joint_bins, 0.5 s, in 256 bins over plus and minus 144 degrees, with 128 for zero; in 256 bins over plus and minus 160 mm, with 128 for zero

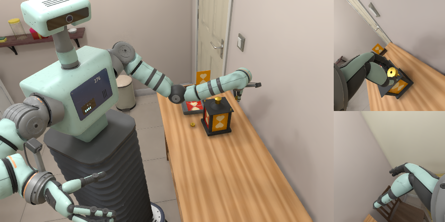R joints 3 77 25 127 -131 56 -86, 447 -341 581, 61 74 -27, 77 -63 0, 81, tips 13 -10 103, 18 89 104, 3 90 105. L joints 47 16 30 66 8 -141 142, 499 498 276, 11 6 -99, 53 -85 1, 22, tips 13 -23 104, 20 -57 105, 6 -56 104. Torso joints 426. Base. Camera 709 -501 1008, -41 65 -63, 87 49 -6

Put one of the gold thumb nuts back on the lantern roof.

128 128 128 128 128 128 128 255 128 128 128 128 128 128 128 128 128 126 131 129 117 129 131 132 22 128 128 128 128 128 128 128 128 128 128 128 128 128
